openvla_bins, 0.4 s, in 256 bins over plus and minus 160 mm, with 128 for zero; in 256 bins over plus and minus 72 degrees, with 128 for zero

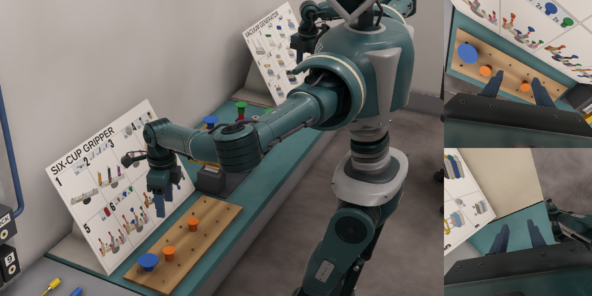R 291 -272 2158, 1 86 51, 79 30 -53, 39. L -145 144 1574, 2 86 50, 20 -50 84, 60. Base. Camera 1027, 0 -86 -50

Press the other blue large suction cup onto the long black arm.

128 128 128 128 128 128 90 108 182 75 128 122 124 139 128 128 128
